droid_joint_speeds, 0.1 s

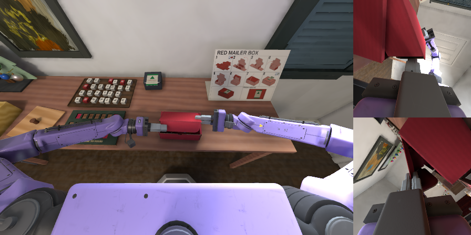R joints 107 72 41 123 28 -34 3, 416 -103 871, 20 96 -20, -63 -3 -78, 6. L joints 82 72 67 128 2 -32 -14, 367 58 872, 5 -98 -21, 4 -21 98, 0. Torso joints 662. Base. Head 0 58. Camera 118 0 1363, 53 0 -85, 0 -100 0

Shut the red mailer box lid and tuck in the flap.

[-0.44, 0.09, 0.26, 0.05, 0.16, 0.10, -0.94, 1.00, -0.15, 0.00, -0.01, -0.03, 0.07, 0.00, -0.21, 1.00, 0.000, 0.000, 0.000, 0.00, 0.00, 0.00]
